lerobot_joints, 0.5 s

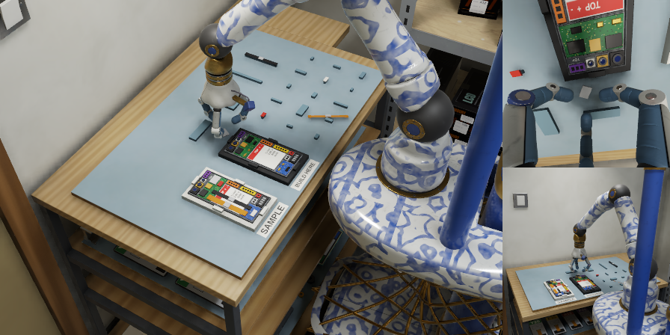R joints 12 32 17 104 -13 45 -31, 519 10 40, 0 0 -100, 74 67 0, 41, tips 0 -28 132, 24 14 133, -25 15 133. Torso joints 486. Base. Camera -28 999 1120, 29 -61 -74, -91 -40 -3
{"j1.pos": 12.0, "j2.pos": 32.1, "j3.pos": 17.1, "j4.pos": 104.3, "j5.pos": -12.7, "j6.pos": 45.3, "j7.pos": -30.8, "grip.pos": 29, "thumb_x.pos": 0.0, "thumb_y.pos": -28.5, "thumb_z.pos": 132.3, "index_x.pos": 24.4, "index_y.pos": 14.4, "index_z.pos": 132.6, "middle_x.pos": -24.8, "middle_y.pos": 14.6, "middle_z.pos": 132.9, "t1.pos": 485.9, "forward.pos": 0.0, "left.pos": 0.0, "turn_left.pos": 0.0}

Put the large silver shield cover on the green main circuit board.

{"j1.pos": 13.0, "j2.pos": 34.8, "j3.pos": 18.5, "j4.pos": 103.3, "j5.pos": -15.0, "j6.pos": 44.3, "j7.pos": -38.2, "grip.pos": 29, "thumb_x.pos": 0.0, "thumb_y.pos": -28.4, "thumb_z.pos": 132.3, "index_x.pos": 23.9, "index_y.pos": 13.9, "index_z.pos": 132.7, "middle_x.pos": -24.9, "middle_y.pos": 14.7, "middle_z.pos": 132.8, "t1.pos": 485.9, "forward.pos": 0.0, "left.pos": -0.1, "turn_left.pos": 0.0}
